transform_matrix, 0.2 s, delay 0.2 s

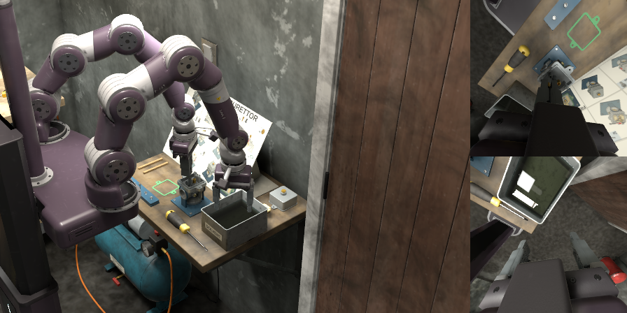R 372 -271 184, 1 0 -100, 70 -71 0, 79. L 404 -4 141, 1 0 -100, 81 58 0, 6. Base. Camera -500 -1341 1255, 53 64 -55, 77 -63 0
right matrix: 0.710 0.704 0.006 0.372 0.704 -0.710 0.000 -0.271 0.004 0.005 -1.000 0.184; gripper: 0.079
left matrix: -0.583 0.813 0.005 0.404 0.813 0.583 0.001 -0.004 -0.002 0.005 -1.000 0.141; gripper: 0.006
base: 0.000 0.000 0.000

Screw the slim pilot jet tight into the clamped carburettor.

right matrix: 0.710 0.704 0.007 0.372 0.704 -0.710 -0.001 -0.271 0.004 0.006 -1.000 0.184
left matrix: -0.582 0.813 0.005 0.404 0.813 0.582 0.002 -0.002 -0.002 0.005 -1.000 0.136; gripper: 0.000
